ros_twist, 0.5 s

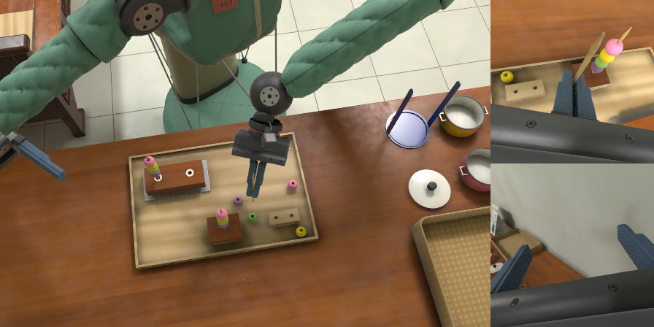R 562 -607 488, 93 37 -7, 38 -92 14, 110. L 608 -273 140, 52 -57 -64, -74 -67 0, 3. Camera 886 -468 1048, -34 22 -91, 56 83 -1

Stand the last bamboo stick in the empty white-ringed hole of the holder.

right_twist: {linear: {x: 0.000, y: -0.001, z: 0.000}, angular: {x: 0.00, y: 0.00, z: 0.00}}
right_gripper: {position: 0.110}
left_twist: {linear: {x: -0.211, y: -0.109, z: -0.005}, angular: {x: 0.00, y: 0.00, z: 0.00}}
left_gripper: {position: 0.000}
